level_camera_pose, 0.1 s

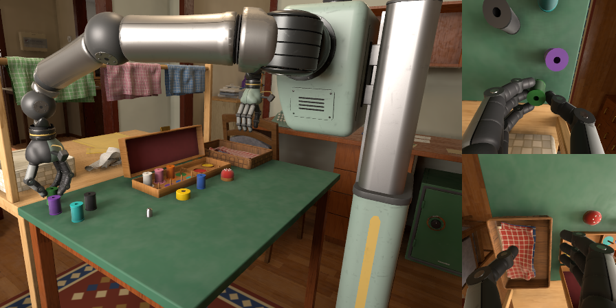R 88 218 1206, 0 100 -1, -52 -1 -85, 69, tips 0 -44 145, 23 43 146, 0 43 147, -23 43 146. L -485 346 791, 0 100 1, -59 1 -81, 23, tips 0 17 144, 23 -15 145, 0 -24 147, -23 -14 145. Base. Camera 389, 1 27 96, 100 -4 0
R522554551500600499448499415069t500500500i500500500m500500500r500500500 L379586448500600501441501419023t500500500i500500500m500500500r500500500 B500500500

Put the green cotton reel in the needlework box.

R522554551500600499448499415070 L379584448500600501441501419009t500497499i500499500m500508498r500499500
